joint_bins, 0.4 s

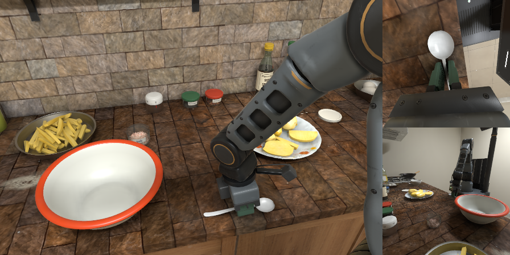R joints -24 10 138 -16 38 -48, 330 88 16, -1 -19 -98, -100 8 0, 13. Torso joints 502. Camera -62 287 526, 81 -16 -57, -21 -98 -1

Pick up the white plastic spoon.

128 128 128 128 128 128 1 128
